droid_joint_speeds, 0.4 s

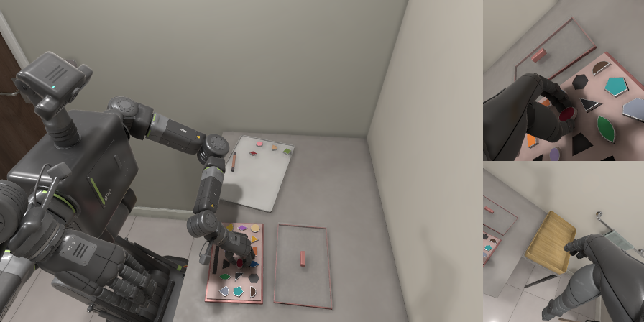R joints 126 74 -66 116 -81 110 -137, 313 -340 498, 0 0 -100, 100 0 0, 96, tips 15 -12 123, 21 106 124, 4 106 125, -13 107 122, -28 104 102. L joints 60 12 -88 97 23 -91 92, 443 -31 32, 0 0 -100, -99 -13 0, 18, tips 15 -30 124, 24 -62 125, 6 -62 125, -10 -43 56, -22 -42 51. Torso joints 346. Base. Camera 590 -538 1019, -17 70 -70, 98 19 -4

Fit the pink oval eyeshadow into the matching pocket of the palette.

[0.00, 0.00, 0.00, 0.00, 0.00, 0.00, 0.00, 0.00, 0.000, 0.000, 0.000, 0.000, 0.000, 0.000, 0.000, 0.000, 0.000, 0.000, 0.000, 0.000, 0.000, 0.000, 0.000, 0.00, 0.00, 0.00, 0.00, 0.00, 0.00, 0.00, 0.76, -0.001, 0.018, 0.002, 0.001, -0.015, 0.002, 0.001, -0.014, 0.002, 0.000, 0.003, 0.000, 0.000, 0.000, 0.000, 0.000, 0.000, 0.000, 0.000]
